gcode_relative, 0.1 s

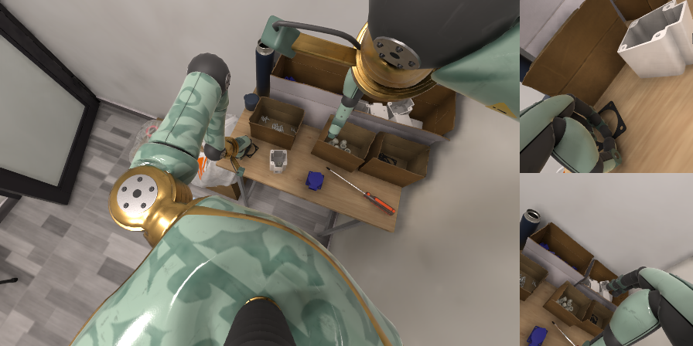R 324 45 434, 0 0 -100, 100 0 0, 81, tips 13 -10 103, 18 89 104, 3 90 105. L 337 270 -3, 1 0 -100, -100 -5 -1, 0, tips 15 -32 90, 16 -44 91, 5 -37 56. Camera 101 35 667, 29 21 -93, 58 -81 0

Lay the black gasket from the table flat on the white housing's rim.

T2 G91 G1 X0.1 Y0.0 Z3.4 A0.0 B0.0 C0.0 S0.2
